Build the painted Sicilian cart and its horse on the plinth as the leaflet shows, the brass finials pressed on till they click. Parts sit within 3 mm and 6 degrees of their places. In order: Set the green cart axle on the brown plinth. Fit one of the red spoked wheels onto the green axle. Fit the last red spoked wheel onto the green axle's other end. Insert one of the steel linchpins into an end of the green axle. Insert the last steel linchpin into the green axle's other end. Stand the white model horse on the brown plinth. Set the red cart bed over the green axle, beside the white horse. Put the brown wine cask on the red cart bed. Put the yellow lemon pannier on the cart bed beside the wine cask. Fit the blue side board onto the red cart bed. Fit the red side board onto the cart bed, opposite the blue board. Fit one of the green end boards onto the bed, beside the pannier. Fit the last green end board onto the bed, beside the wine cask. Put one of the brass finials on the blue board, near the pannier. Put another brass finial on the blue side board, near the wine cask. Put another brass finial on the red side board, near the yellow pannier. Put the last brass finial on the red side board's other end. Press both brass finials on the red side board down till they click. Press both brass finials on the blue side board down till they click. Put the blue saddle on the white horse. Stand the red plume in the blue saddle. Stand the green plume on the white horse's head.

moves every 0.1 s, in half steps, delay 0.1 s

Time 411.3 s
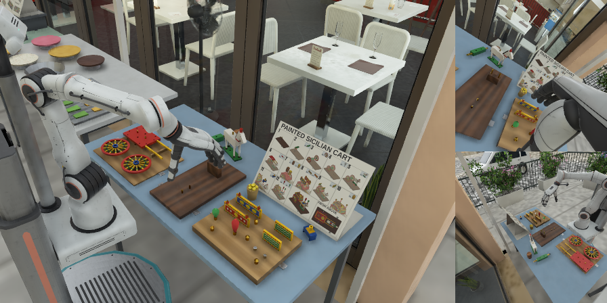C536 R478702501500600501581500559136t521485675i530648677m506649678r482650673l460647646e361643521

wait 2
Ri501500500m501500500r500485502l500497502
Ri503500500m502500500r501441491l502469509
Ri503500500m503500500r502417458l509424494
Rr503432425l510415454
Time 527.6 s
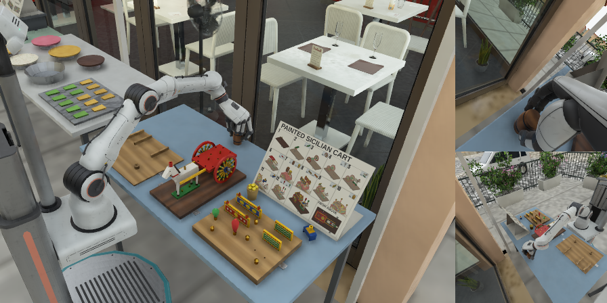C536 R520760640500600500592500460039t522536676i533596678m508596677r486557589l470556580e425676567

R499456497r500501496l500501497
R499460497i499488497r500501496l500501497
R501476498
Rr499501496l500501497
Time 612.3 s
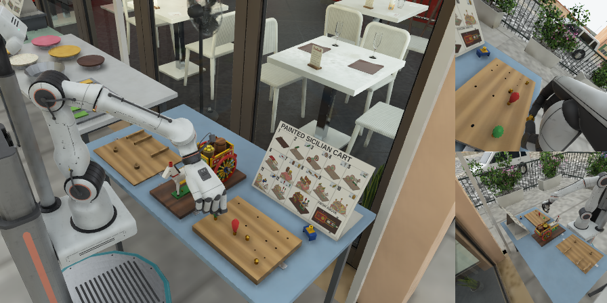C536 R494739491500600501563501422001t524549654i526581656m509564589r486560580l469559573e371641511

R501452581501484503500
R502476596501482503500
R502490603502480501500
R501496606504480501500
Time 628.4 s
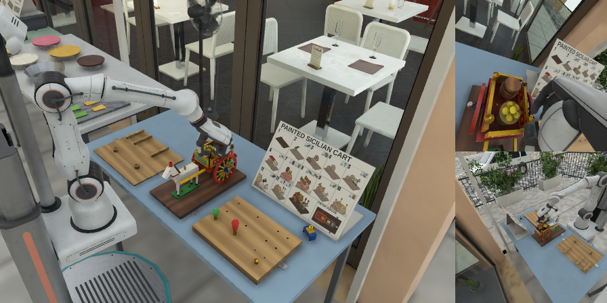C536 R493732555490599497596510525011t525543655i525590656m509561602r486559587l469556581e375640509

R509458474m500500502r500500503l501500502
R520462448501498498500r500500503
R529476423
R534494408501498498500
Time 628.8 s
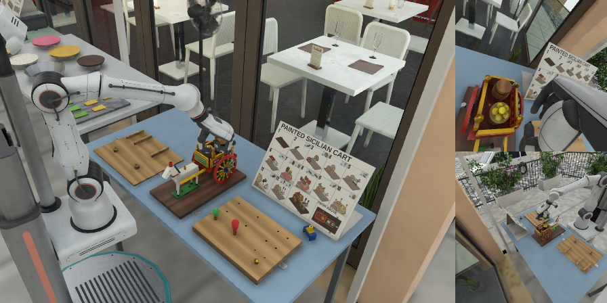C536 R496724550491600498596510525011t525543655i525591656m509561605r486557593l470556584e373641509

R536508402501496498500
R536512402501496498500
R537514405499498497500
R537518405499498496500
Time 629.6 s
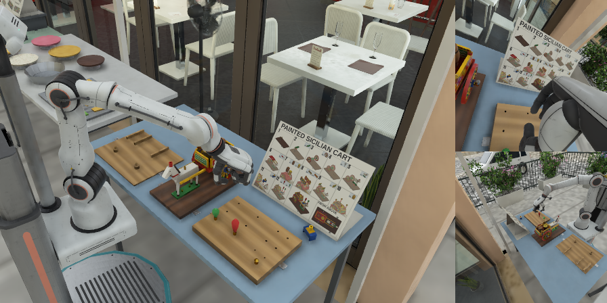C536 R512729509494600500595506531011t525543655i525591656m509561605r486557594l470556584e386640510

R535524406499498496500
R535524406499496496500
R534530408
R532538414499498497500
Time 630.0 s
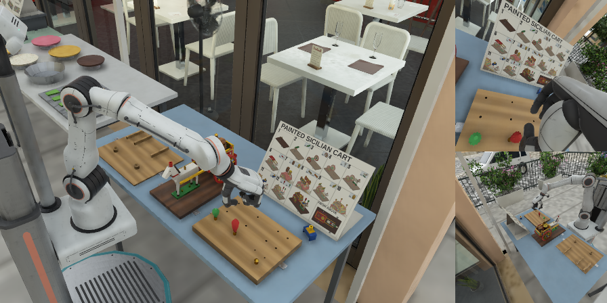C536 R520734488496600500594504533011t525543655i525591656m509561605r486557594l470556584e399642505

R532548416499498496500
R530554419499498496500
R529560423
R527560429499498497500
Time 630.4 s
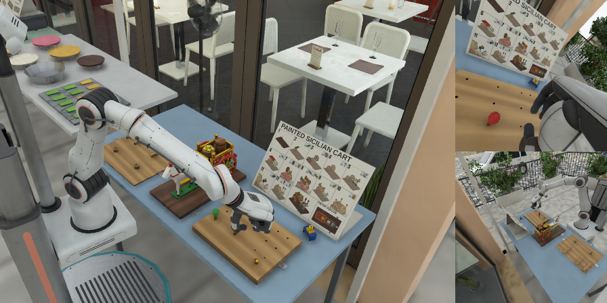C536 R528744469498600501594502535011t525543655i525591656m509561605r486557594l470556584e412647496

R521554440
R516542455499500497500
R507522479
R501504496
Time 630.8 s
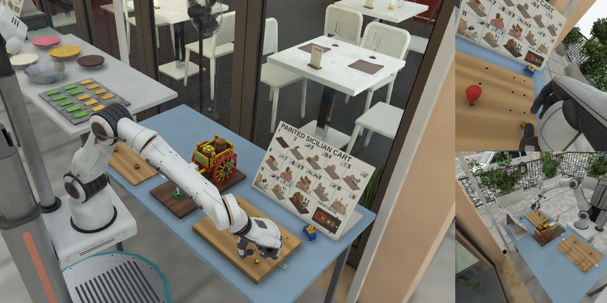C536 R533756455498600502593501536011t525543655i525591656m509561605r486557594l470556584e422654487

hold
hold
R499518502
R499538502499500497500
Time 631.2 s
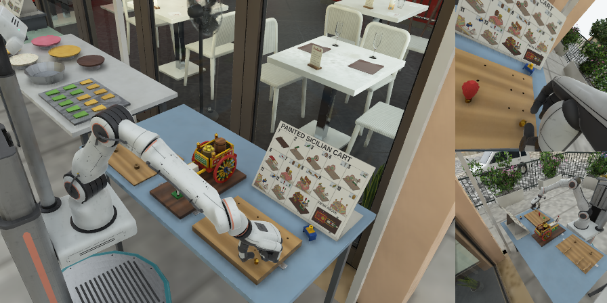C536 R533757455499600501593501536011t525543655i525591656m509561605r486557594l470556584e422654486

R497542503
R497530501
R497518501500500500500
hold
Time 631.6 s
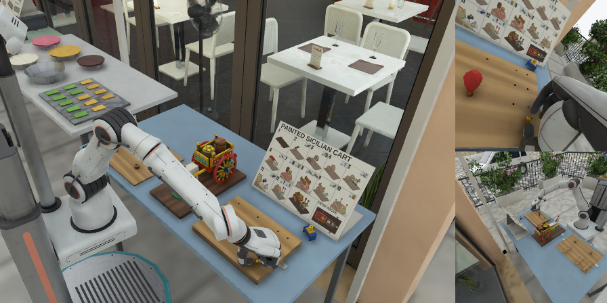C536 R533765455500600500593500536011t525543655i525591656m509561605r486557594l470556584e424656485

hold
Rt500503500i500497500
Rt500505500i501495500
hold
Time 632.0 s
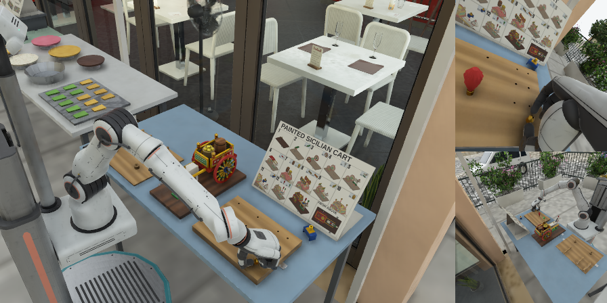C536 R533766455500600501593500536011t525544655i525590656m509561605r486557594l470556584e424656485

Rt500503500i501495500
Rt500502500i500495500
Rt500502500i500495500
Rt500499500i499500500
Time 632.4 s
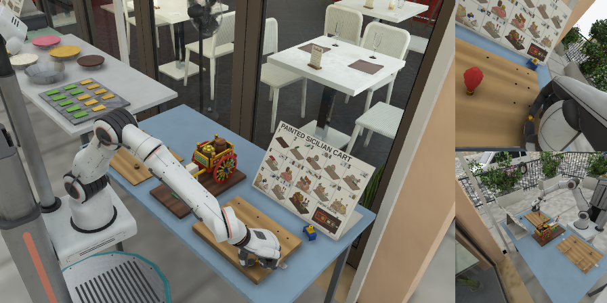C536 R533766455500600501593500536003t525548655i526584657m509561606r486557594l470556584e424656485

Rt500501498i500497498m500500499r500500499l500500499
Rt500505497i501494496m500500496r500500496l500500496
Rt501508497i502492496m500499495l501501496
R499496502i501493497m500500495r500500496l501501496
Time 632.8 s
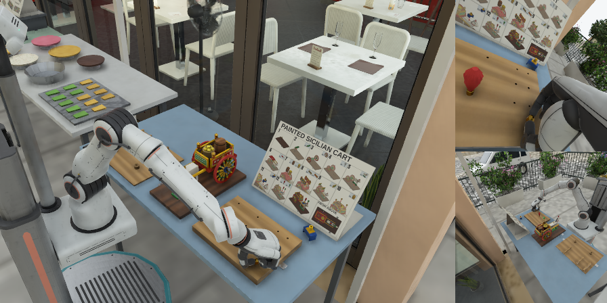C536 R533766455500600501593500536002t525549654i526582656m509561604r486557592l470556583e424656485

R499482502t501508497i501493498m500500495r500500496l501501496
R497466501m500500495r500500496
R498456499t500509496i501493497m500500496r500501496l500501497
R498460499i501492497m500500496r499501496l500501497
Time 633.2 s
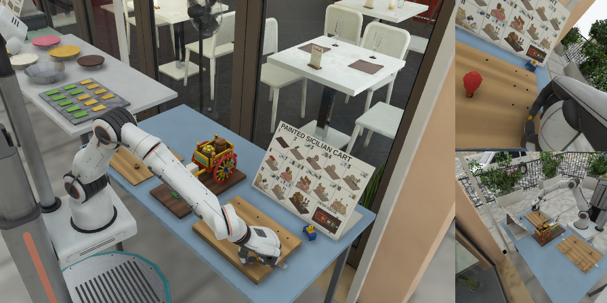C536 R533762455500600501593500536001t525549654i526581656m509561597r486557587l470557578e423655486

R499476502t501509497m500500496r499501496l500501497
Rm500501496r500501496l500501497
hold
Rt501509496m500502498r500502498l500501498
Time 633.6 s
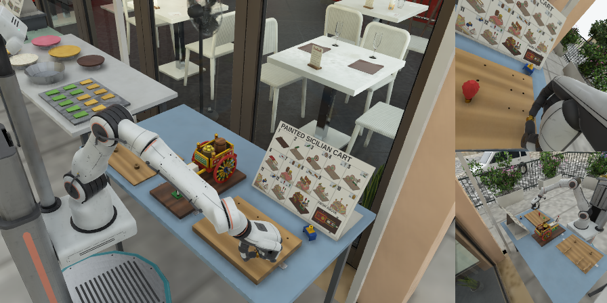C536 R533757455500600501593500536000t524549655i526581656m509561592r486558582l469558574e422654487

R496496505
R494484523
R490470545500498500500m500501499r499502499
R486458569497496501500
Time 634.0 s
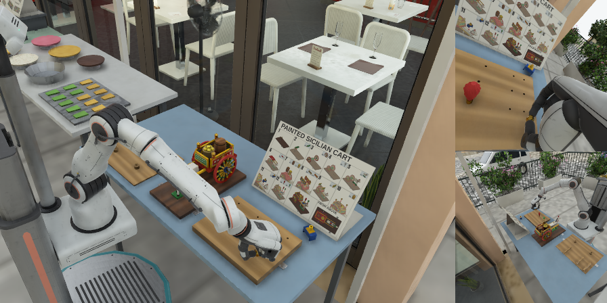C536 R533756457500600501593500536001t524550655i526581656m509563590r486560580l469559572e421653488

R485452584497496503500
R483450591499496504500
R483454591
R482456595501496503500
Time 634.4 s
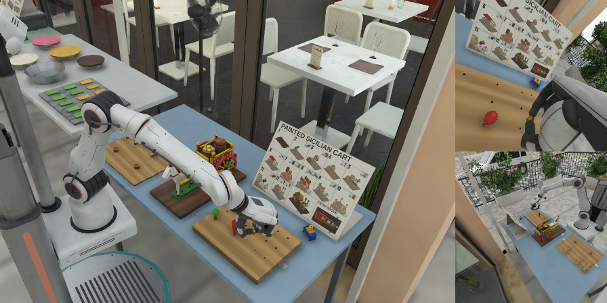C536 R530747473498600499592502539001t524550655i526581656m509564589r485561579l469559572e413647497

R482460595499494504500
R483466596
R483470598501496503500
R481470597501496504500
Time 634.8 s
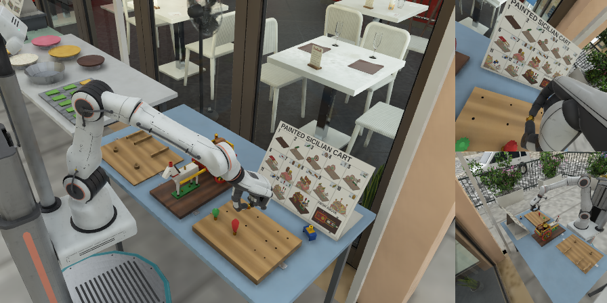C536 R526738494497600498591504541001t524550655i526581656m509564589r485561579l469559572e404643504

R481468597501496504500
R483468598501494503500
R483470598499494502500
R480470599499496502500
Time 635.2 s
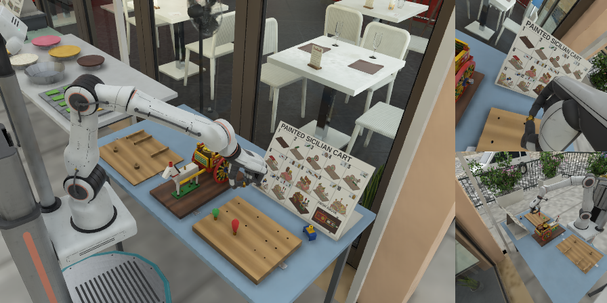C536 R522732515495600497590506544001t524550655i526581656m509564589r485561579l469559572e398642509

R481470597501496503500
R482474600501496503500
R483478598501496503500
R481486602501496503500
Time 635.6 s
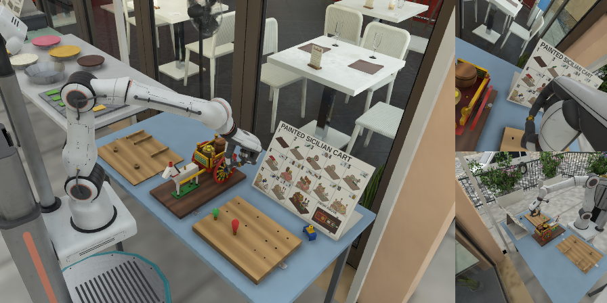C536 R518726537493600495588508546001t524550655i526581656m509564589r485561579l469559572e394641512

R480494599501496503500
R480506599
R483510596500498500500
R486512582500496500500
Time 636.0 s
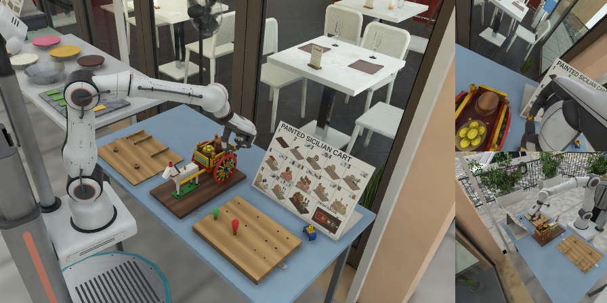C536 R514725559491599495587510548001t524550655i526581656m509564589r485561579l469559572e394641515

R488510566
R491506533
R495500509502500501500
R499498497
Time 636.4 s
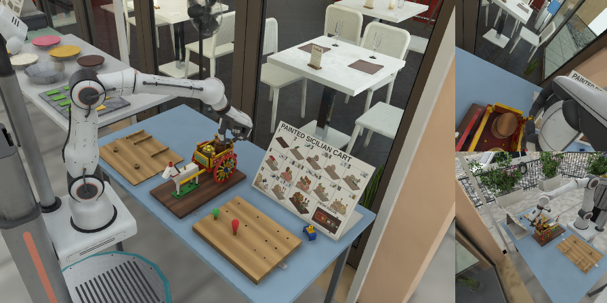C536 R511727573491599493586511550001t524550655i526581656m509564589r485561579l469559572e397642517

hold
R501500498502500501500
hold
R499500497
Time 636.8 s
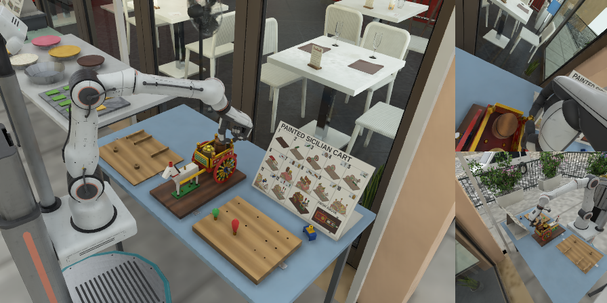C536 R511727573491599494586511550001t524550655i526581656m509564589r485561579l469559572e397642517

R499504497
R499510497502500501500
R498512499
R498512499
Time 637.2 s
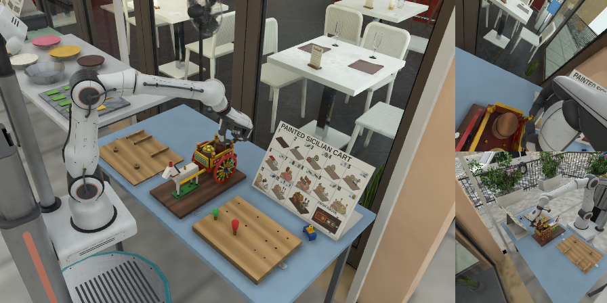C536 R512729573490599495586511550001t524550655i526581656m509564589r485561579l469559572e397642517

R498514499
R499512497
R501506498501500498500
hold
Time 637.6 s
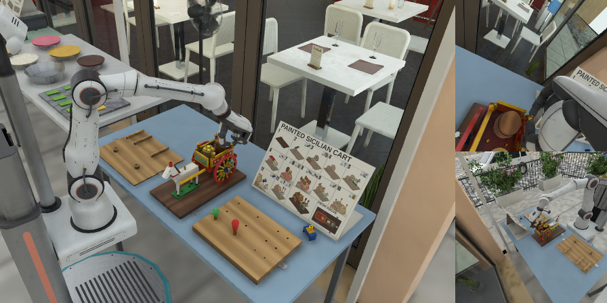C536 R511732573490599495586511550001t524550654i526581656m509564589r485561579l469559572e398642518

hold
Rt501507497i501494498
Rt500502499i500498499
Rt500499500i500501500
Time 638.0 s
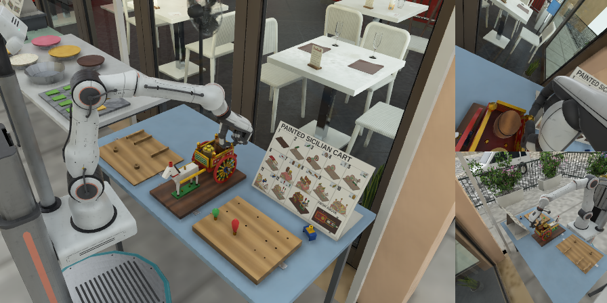C536 R512732573491599495586510550002t525549654i526581657m509564589r485561579l469559572e398642518

Rt500499500i500501500
Rt500498500i500502500
Rt500498500i500502500
R498498499t500494501i499507500m500499503r500499502l500499502
Rt500493501i499507500m500499508r500500505
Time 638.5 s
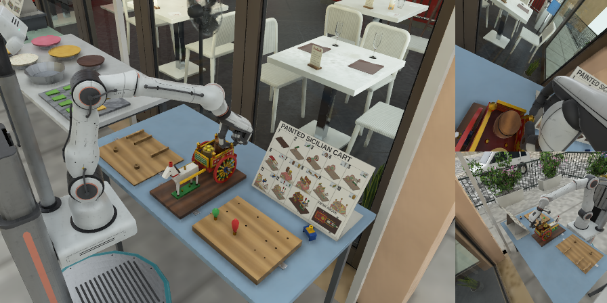C536 R512732573491599495586510550006t524547654i526584657m509564589r485561579l469559572e398642518

Rt500496500m500499508r500497508l501497507
Rt500500499m500500509r500499504l501499504
Rm500499508r500496506l501498507
R498488499m500498506r500498507l501499506
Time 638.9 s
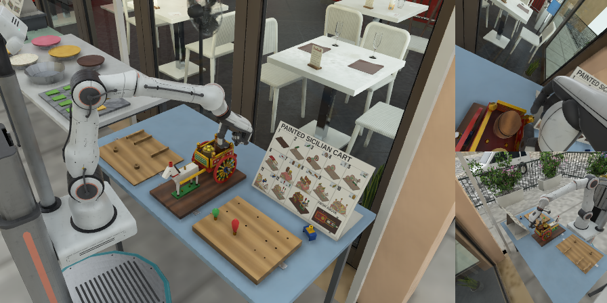C536 R512732573491599495586510550014t524541655i525591657m509563598r486559587l469557578e398642518

R498474499m500500503l501499506
R499460497m500500502
R499454497500498500500t500497501i500503500
R495448496501494498500t499492501i499508500
